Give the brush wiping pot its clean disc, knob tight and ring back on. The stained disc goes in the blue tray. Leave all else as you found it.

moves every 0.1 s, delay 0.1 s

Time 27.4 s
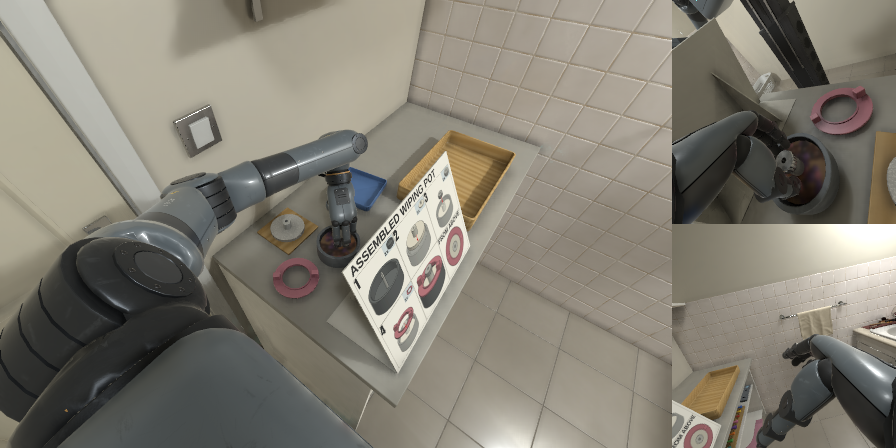C550 R624581270477562575589482542096t517487622i529606623m506607625r482607621e580595151 L501656375501600501478499598043t517483624i526424625m506424625r487460566e446587333 E538549

L501500499t500497500i500503500m500503500
L501501498t500491500i499508500m500506500
L501501499500499500500t500490500i500505500
L500501500500494500500t500496500i499505500m500506500
L500500500500477500500t500496500i500504500m500505500
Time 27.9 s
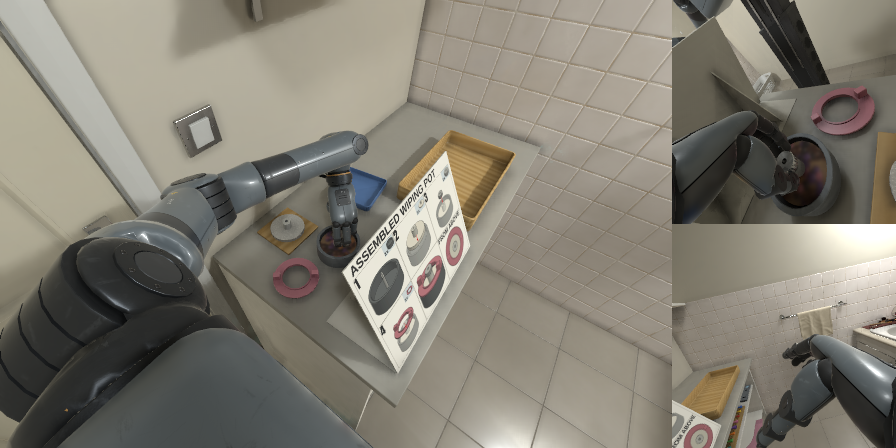C550 R624581270477561575589482542096t517487622i529606623m506607625r482607621e580595151 L501656374500600501478499598030t517476624i526430625m506429625r487460566e446587333 E538549

L500500500500460500500t501488497i499507499m500506498r500500499
L499500500499453499500t502475492i499512496m500510495r500500497e460502483
L498500500500451499500t504468488i499516495m500513494
L499499499500451499500t504474490i499514495m500511495r500500497
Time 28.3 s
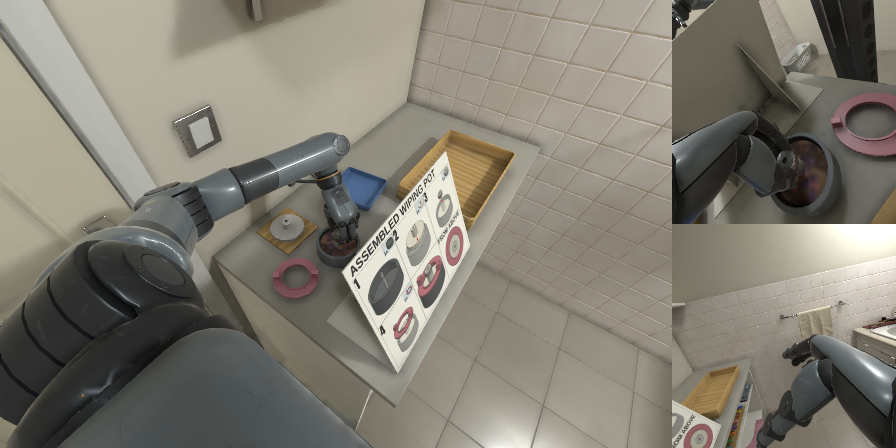C550 R624581270477561575589482542096t517487622i529606623m506607625r482607621e580595151 L501656375500600501434499575024t516473623i525432625m506434624r487460565e435588329 E538549

L499499499500451499500t504475491i499516496m500512496r500500497
L500499499500451498500t504477492i499515496m500511496r500500497
L499499499500451499500t504479494i499514497m500510497r500500497
L500499499500452499500t504481494i499512497m500508497r500500497
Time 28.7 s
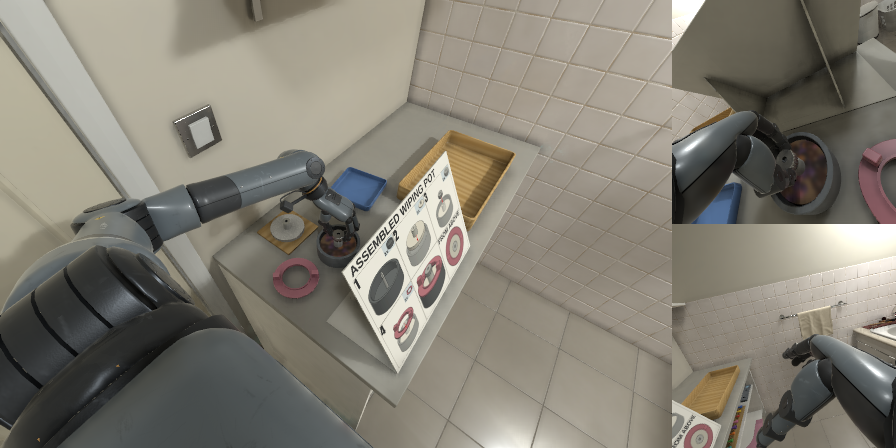C550 R624581270477561575589482542096t517487622i529606623m506607625r482607621e580595151 L501657375499600500401499513022t516472623i525432625m506434624r487460561e418588319 E538549

L501499499500453498500t503486497i499510498m500506498e485514472
L501499498501453498500t503489497i499509498m500505498r500499498
L501499498501452499500t502490498i499508498m500504499
L501499499501451499500t502491498i499507498m500503499r500499499
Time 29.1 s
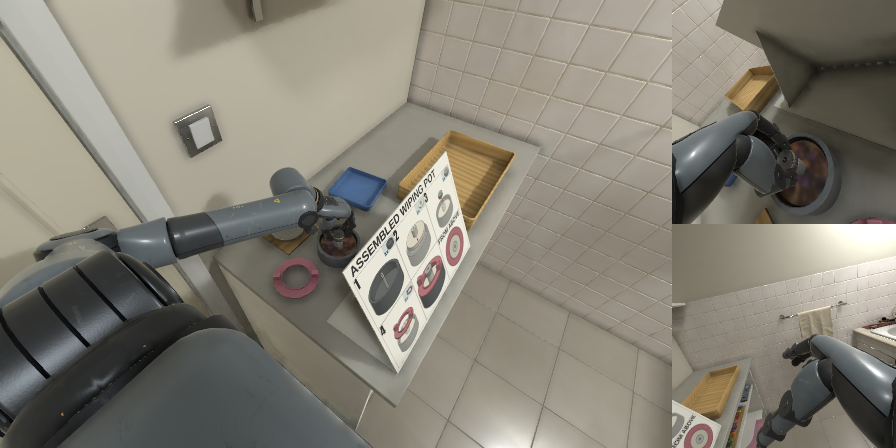C550 R624581270477562575589482542096t517487622i529606623m506607625r482607621e580595151 L501657374500600500421500438024t517473623i525431625m506434624r487459558e413598303 E538549

L501499500501453500500m500504499r500499499
L501499500501469500500t502490497r500499499
L501499500501487500500t502488497i499508498r500499499
Lt502487497m500505498
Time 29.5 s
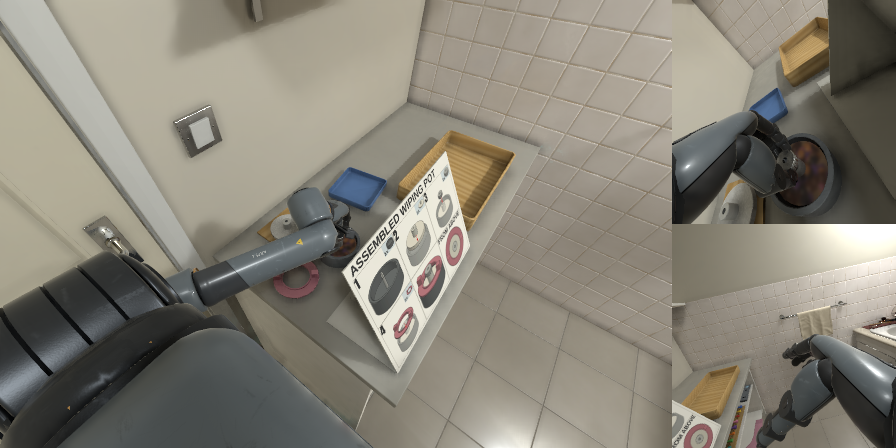C550 R624581270477561575589482542096t517487622i529606623m506607625r482607621e580595151 L500657374500600500465500406024t517473623i525432625m506434624r487458557e421610295 E538549

Lt503485496i499509498
Lt502488497i499507498
L501498500t501495499i500503499m500502499
Lt500501500i500499500m500499500
L500498500500502500500t500501500i500499500m500498500
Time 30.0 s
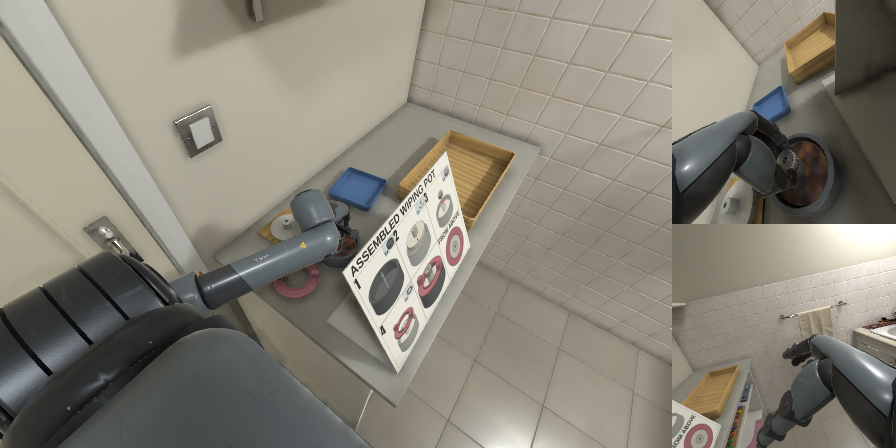C550 R624581270477562575589482542096t517487622i529606623m506607625r482607621e580595151 L501657374500600501466501406024t517474623i525431625m506434624r486457556e421610294 E538549

L500498500500506500500t500502500i500498500m500498500
L500499500500521500500t500502500i500497500m500498500
L500500500500538501500t500504500i500496500m500496500
L499501500500547501500t500503500
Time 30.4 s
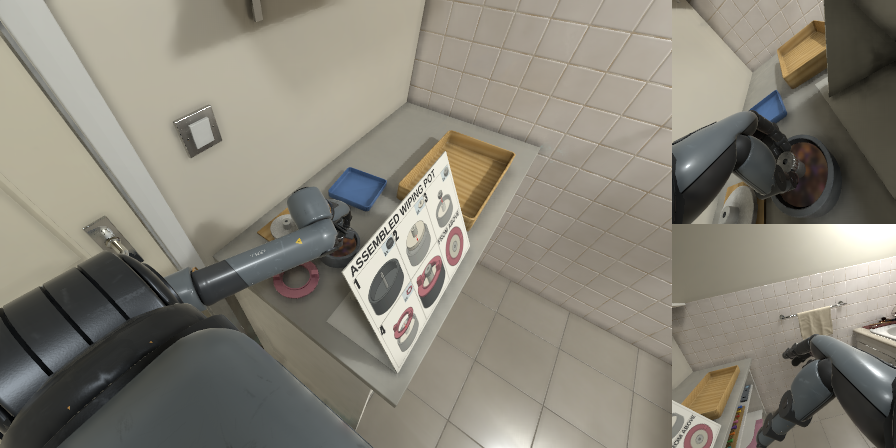C550 R624581270477561575589482542096t517487622i529606623m506607625r482607621e580595151 L501656374500600501453501412030t517476623i526429625m506431624r486457556e418607297 E538549

L499501501500548500500i500499500m500497500r500501504
L499500501499547500500m500498500r500501505e494455538
L498499501499547500500r500500506
L500499501499547500500r500501505
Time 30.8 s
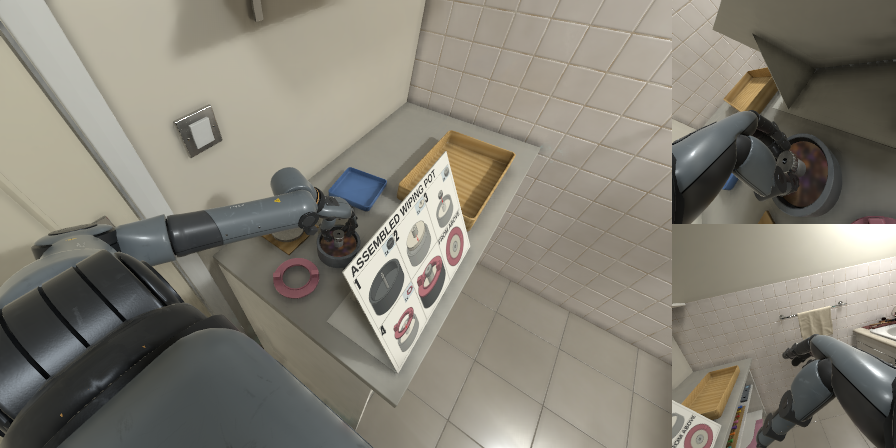C550 R624581270477561575589482542096t517487622i529606623m506607625r482607621e580595151 L501656374499600501407500463036t517479623i526427625m506428624r487458559e411588312 E538549

L501498501500548500500r500501505
L501499500500550500500
L500499499499549500500
L501499499499549501500
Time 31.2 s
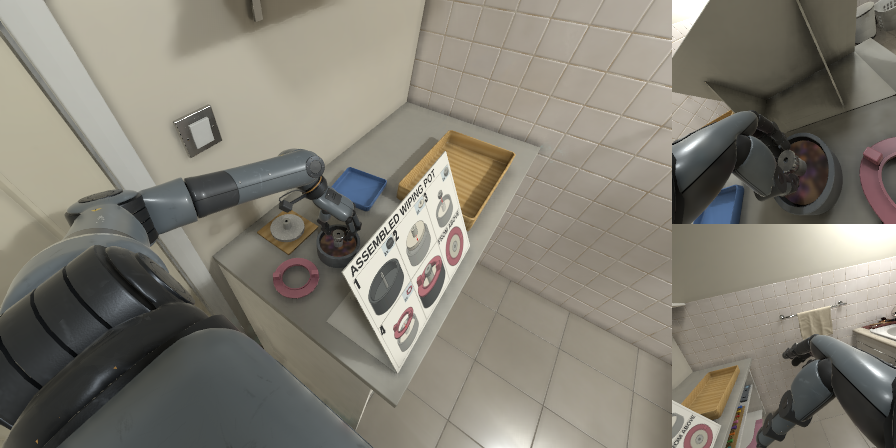C550 R624581270477562575589482542096t517487622i529606623m506607625r482607621e580595151 L501656375500600502406499533036t516479623i526427625m506427624r487459566e421585323 E538549

L501500499499549501500
L501500499499549501500
L500499499500548502500
L500499499500533502500
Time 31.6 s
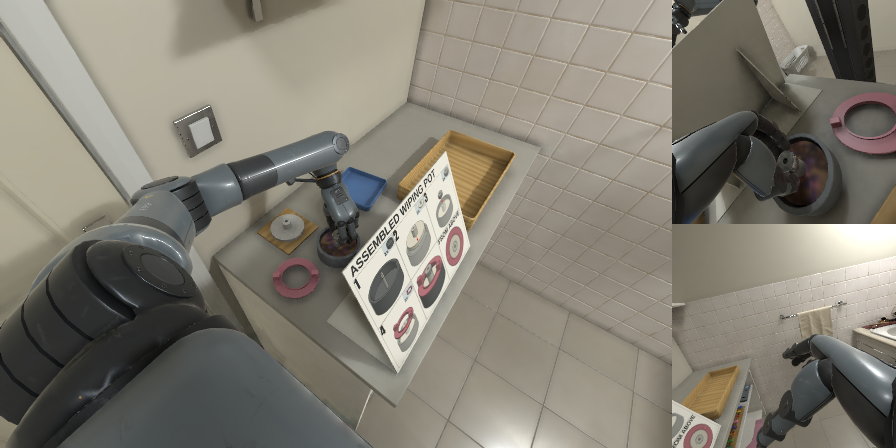C550 R624581270477562575589482542096t517487622i529606623m506607625r482607621e580595151 L501656375501600501451500587036t516479623i526427625m506427624r487459566e439586332 E538549

L500499500500514501500
L499500500
hold
hold
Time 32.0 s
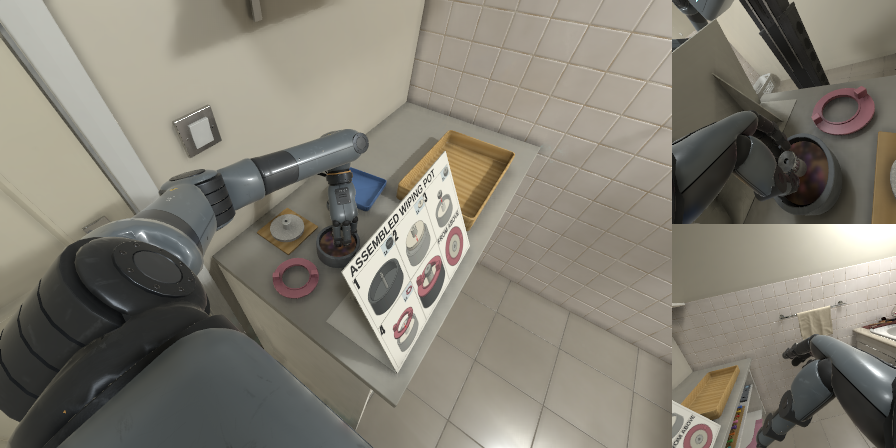C550 R624581270477561575589482542096t517487622i529606623m506607625r482607621e580595151 L501655375501600501479499598036t516479623i526427625m506427624r487459566e446586334 E538549

hold
L500502499t500496500i500505500m500504500
L500503499t500495500m500505500
L500502500500499500500i499505500m500505500
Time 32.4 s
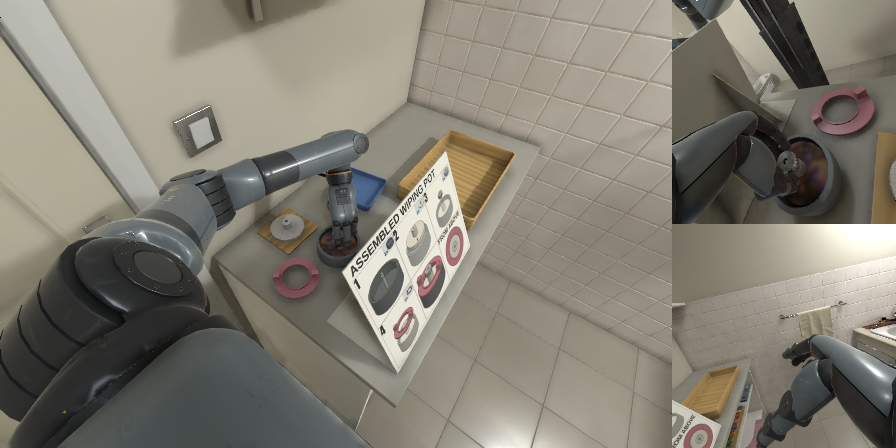C550 R624581270477561575589482542096t517487622i529606623m506607625r482607621e580595151 L501656374500600501479499598032t517477623i526429625m506429624r487459566e446586334 E538549

L500501500500494500500t500496500i500504500m500504500
L500500500500477500500t501488497i499507498m500505498r500500499
L499500500500460500500t503474491i499514495m500511495r500500497
L499500500500453499500t504467487i499517494m500513494
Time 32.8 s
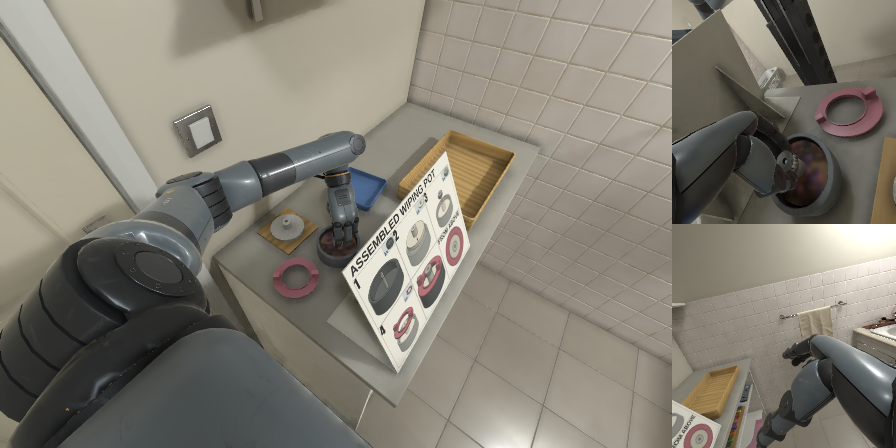C550 R624581270477561575589482542096t517487622i529606623m506607625r482607621e580595151 L501656374500600501464499593025t516475623i525432625m506433624r487459566e443587333 E538549

L499500500499451498500t504471489i499516495m500511495r500500497e457499480
L499499499500451499500t505472490i499517495m500512496r500500497
L499499499500451499500t505474491i499516495m500511496
L499500499500451499500t505477493i499515496m500510497r500500497
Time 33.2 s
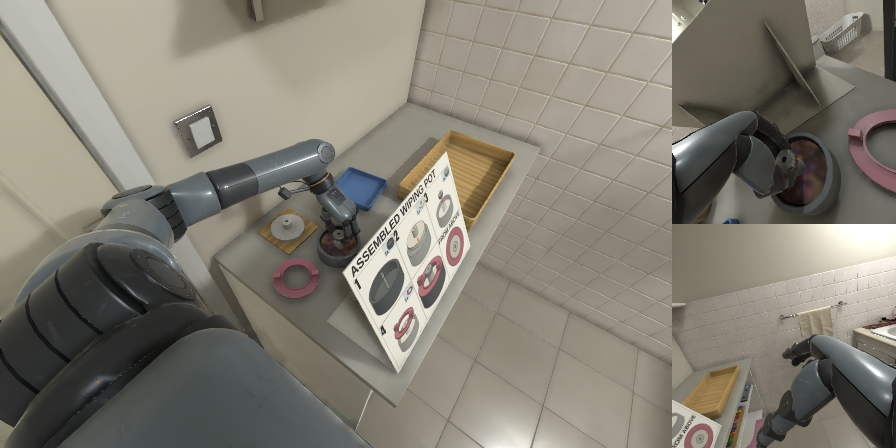C550 R624581270477561575589482542096t517487622i529606623m506607625r482607621e580595151 L501657375499600501408499539023t515472623i525432624m506434624r487459561e421586322 E538549

L499500499500453499500t504481494i499512497m500508497
L500500499500454499500t504484496i499510498m500506498r500499497e478509472
L501500499500454499500t503487497i499509498m500505498e487526466
L501499499500453499500t502488497i499510498r500499498
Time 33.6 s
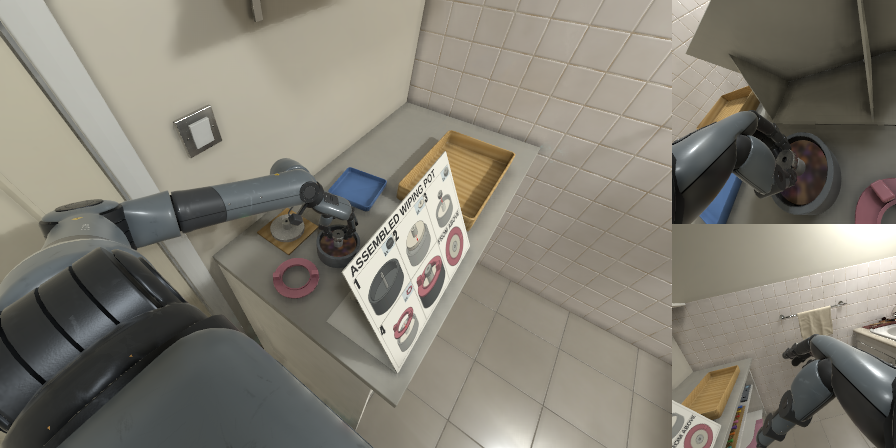C550 R624581270477561575589482542096t517487622i529606623m506607625r482607621e580595151 L501657375499600500402499478023t516473623i525432625m506434624r487459559e413586315 E538549

L501500499501451499500i499509498m500504499r500499499
L501500499501450499500t502487497i499510498r500499499
L500499499501452500500i499509498
L500499500501467500500
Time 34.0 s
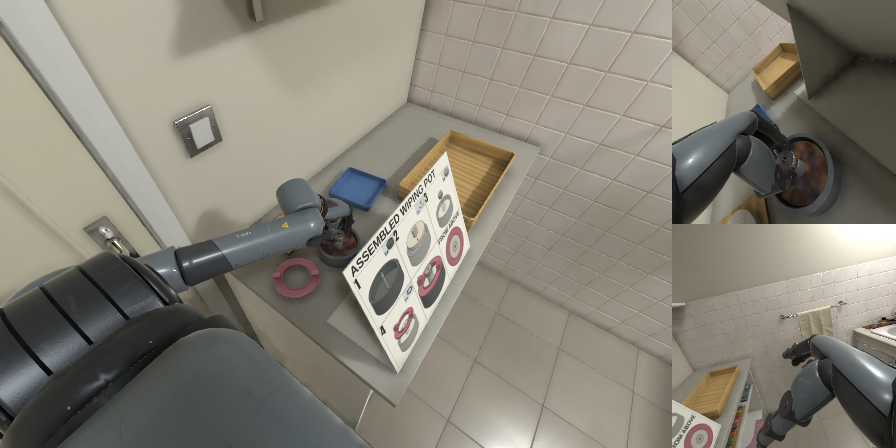C550 R624581270477562575589482542096t517487622i529606623m506607625r482607621e580595151 L501657374501600499441500420024t516473623i525432625m506434624r486457557e415603299 E538549

L501499500501486500500
Lt502489497i499508497
Li499508498m500504499
Lt502491498i499506498m500503499
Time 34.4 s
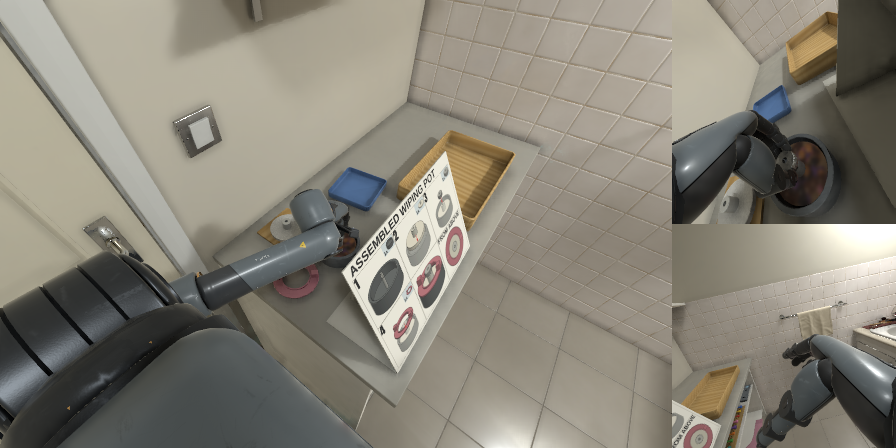C550 R624581270477562575589482542096t517487622i529606623m506607625r482607621e580595151 L501657374501600500467501406024t516474623i525432625m506434624r486457556e422611294 E538549

Lt501496500i500503500m500501500
Lt500500501i500500501m500499500
L500498500500501501500t500501500i500499500m500499500
L500499500500504501500t500501500i500498500m500498500
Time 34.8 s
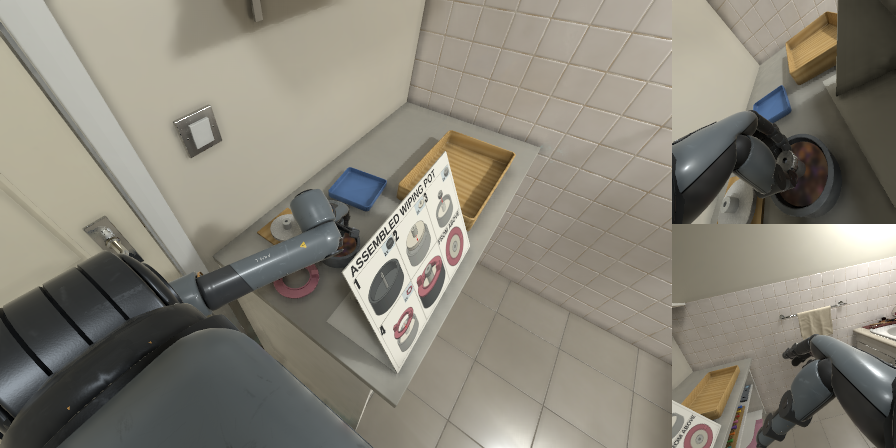C550 R624581270477561575589482542096t517487622i529606623m506607625r482607621e580595151 L501657374501600500467501406026t516475624i525431625m506433625r486457556e422611294 E538549

L500500500500519500500t500502499i500498499m500498499
L500501500500537500500t500504500i500495500m500495500
L499500500500547500500i500496500r500501505
L499500501500549500500t501502500i500498500r500503506
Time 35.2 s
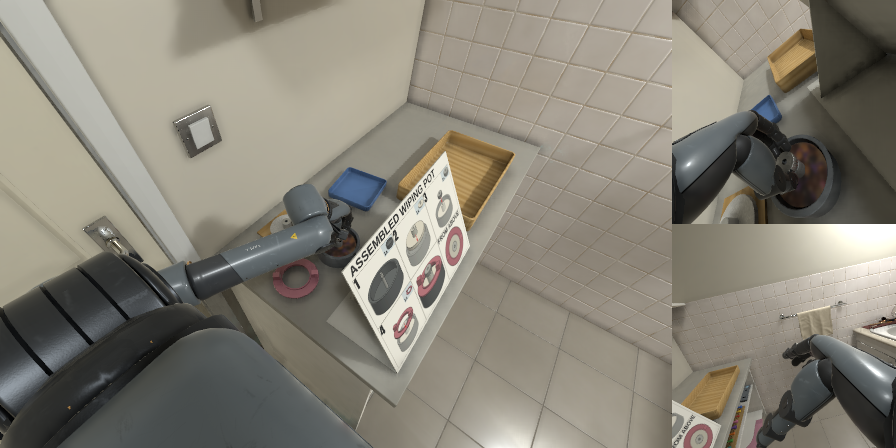C550 R624581270477561575589482542096t517487622i529606623m506607625r482607621e580595151 L501656374500600500442500419032t516478623i526429625m506430624r486457556e416604299 E538549

L499500501500548500500r500502507e492454538
L499500502500547500500m500499500r500501505
L500499501500548500500r500500504e516484529
L500498501499549500500
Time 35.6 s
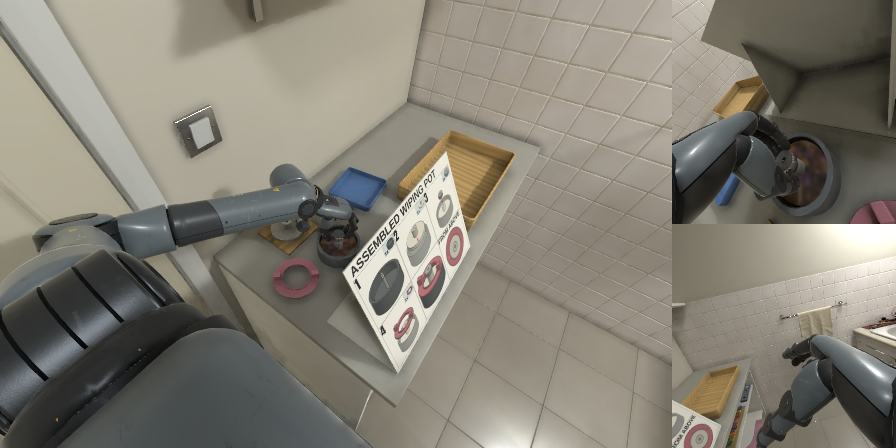C550 R624581270477561575589482542096t517487622i529606623m506607625r482607621e580595151 L501657375499600501403500477036t517479623i526427625m506427624r487460564e412586314 E538549

L501498500499549500500
L501499500499549500500
L501500499499550501500
L501499499500550501500
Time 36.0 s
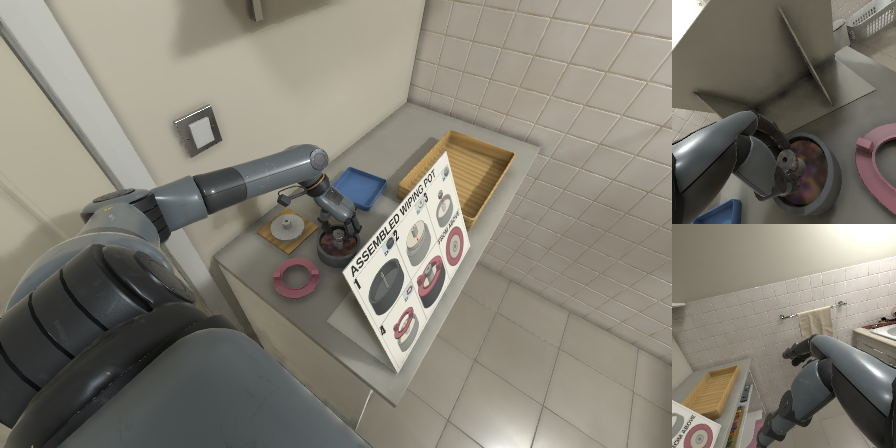C550 R624581270477562575589482542096t517487622i529606623m506607625r482607621e580595151 L501656375500600501416500555036t517479623i526427625m506427624r487460566e429587327 E538549

L501499499500550501500
L500499499500549501500
L500499500499535501500
L500499500499515501500
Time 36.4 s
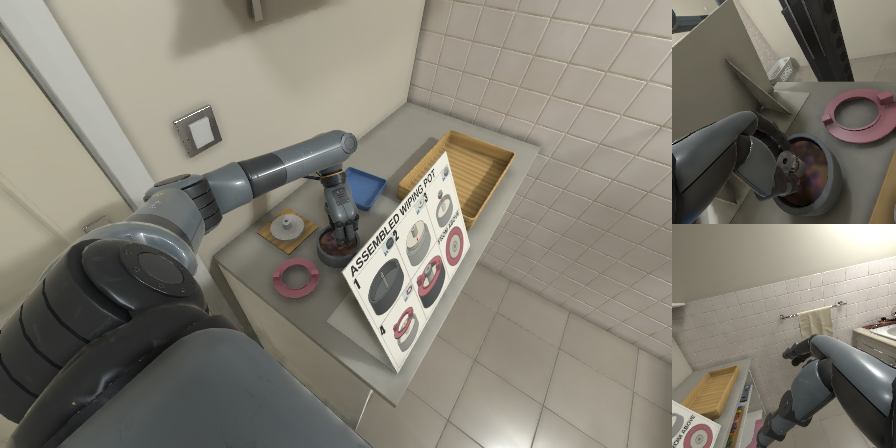C550 R624581270477562575589482542096t517487622i529606623m506607625r482607621e580595151 L501656374501600501466499594036t517479623i526427625m506427624r487460566e442586333 E538549

hold
hold
L500501499t500499500i500502500m500501500
L500502500t500495500i499506500m500505500
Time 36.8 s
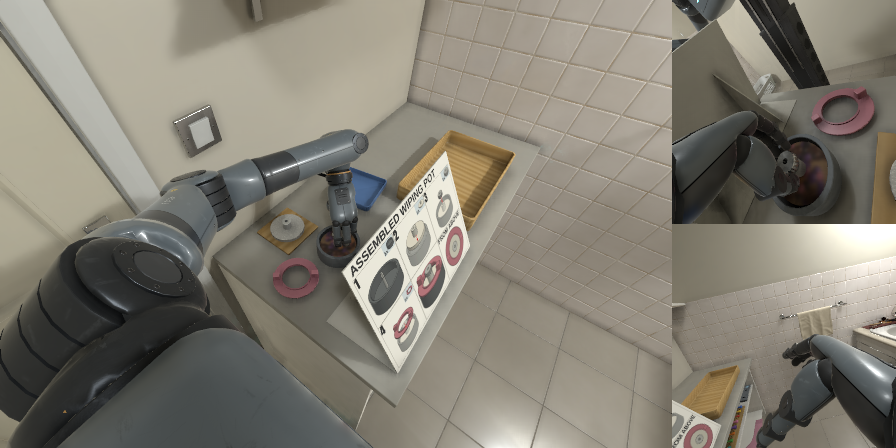C550 R624581270477562575589482542096t517487622i529606623m506607625r482607621e580595151 L501656375501600500479500598036t517479623i526427625m506427624r487460566e446586334 E538549

L500502500500498500500
L500501500500494500500t500496500i500505500m500505500
L500500500500478500500t500499500i500502499m500501500
L500500500500460500500t501491498i499507498m500504498r500500499
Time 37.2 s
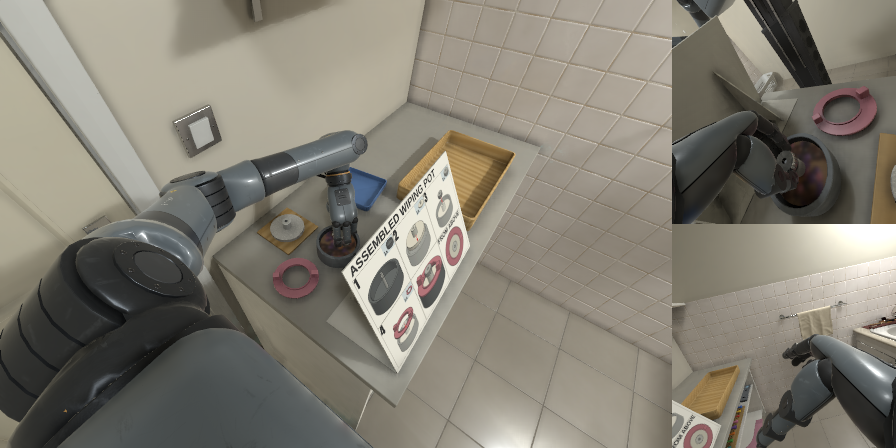C550 R624581270477561575589482542096t517487622i529606623m506607625r482607621e580595151 L501656374500600500471500596027t517475624i525432625m506432625r487460566e443587333 E538549

L499500500500452500500t502483495i499510497m500507497r500500497e457500483
L499500500500451499500t502478493i499513496m500509496
L499499500500451499500t503477492i499514496m500509497r500500497
L499499500500451499500t503475492i499515496m500510497r500500497
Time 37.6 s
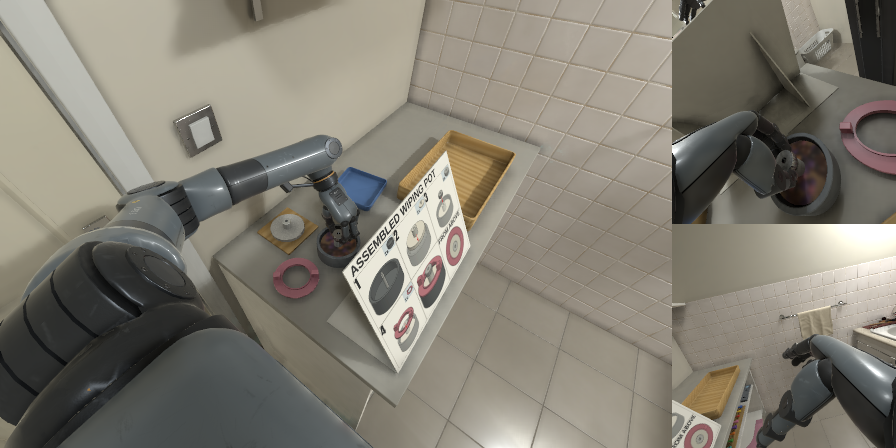C550 R624581270477561575589482542096t517487622i529606623m506607625r482607621e580595151 L501656375499600501422499562023t517473623i525432624m506434623r487460564e430587327 E538549

L499499500500452499500t504473490i499516495m500511496r500500497
L499500500501452499500t503476492i499515496m500510496r500500497
L500500499501454499500t503479493i499514496m500509496r500500497e478509472
L500499499500454498500t503482495i499512497m500507498e487526466
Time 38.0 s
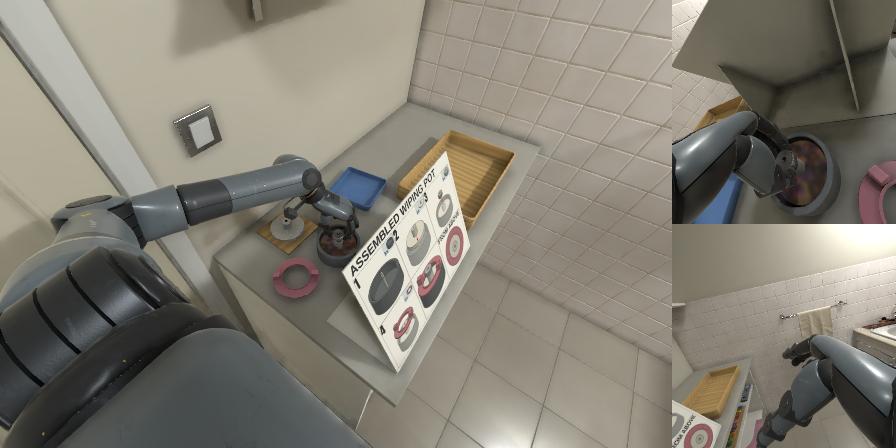C550 R624581270477561575589482542096t517487622i529606623m506607625r482607621e580595151 L501656375499600500401499486023t516472623i525432625m506434624r487460560e412586315 E538549

L500499500500452498500t503484496i499511497m500506498r500499498
L501499500501452500500t502486496i499510497
L501499500501451500500t502487496m500505498r500499499
L500499500501452500500t502487497i499509498r500499499
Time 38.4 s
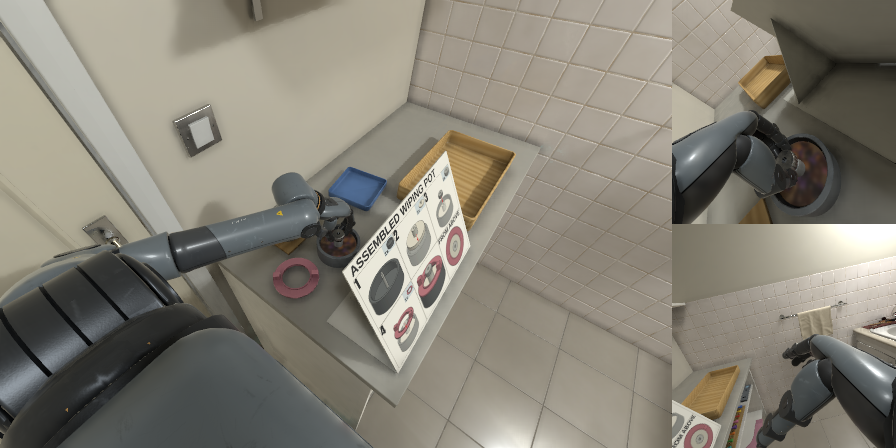C550 R624581270477562575589482542096t517487622i529606623m506607625r482607621e580595151 L501656374500600499427500431023t517473623i525432625m506434624r487459558e413598303 E538549

L500499500501467500500r500499499
L500499500501486501500t502484496i499510497r500499499
hold
Lt502485496
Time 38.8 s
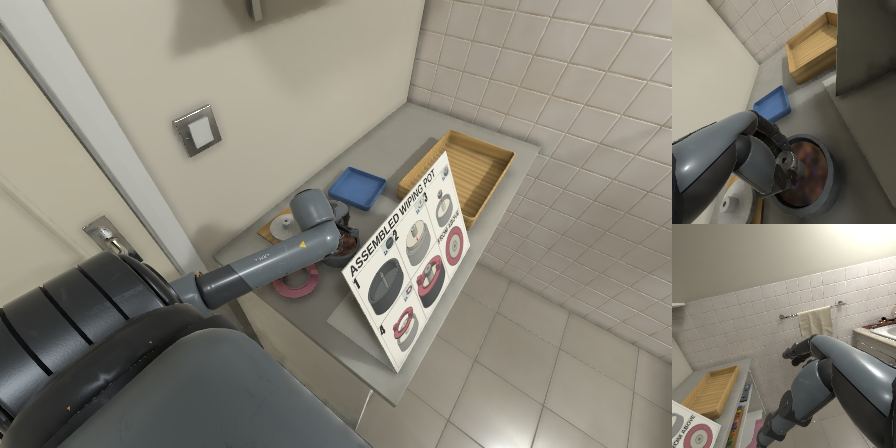C550 R624581270477562575589482542096t517487622i529606623m506607625r482607621e580595151 L501656374501600500468500405024t517473623i525432625m506434624r486458556e421611294 E538549

Lt502487497i499508498
L500498500t501495499i500503499m500502499
Lt500501500i500499500m500499500
L500498500500501500500t500501500i500499500m500499500
L500498500500504500500t500501500i500499500m500498500
